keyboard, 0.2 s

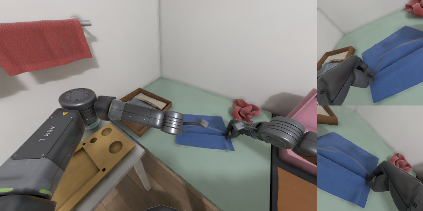R 319 466 288, -15 99 2, 15 0 99, 0, tips 14 39 125, 16 54 126, 7 44 70, -10 40 62, -21 39 56. L 92 466 321, 14 99 -2, -14 0 -99, 0, tips 16 -37 125, 19 -52 126, 7 -43 64, -10 -41 57, -21 -41 52. Base. Head 12 32. Camera 1261, -2 66 75, 100 4 0

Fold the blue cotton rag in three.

R> middle 0 0 -2 ring 0 0 -1 little -1 0 -2 L> middle 0 -1 0 ring -1 -1 0
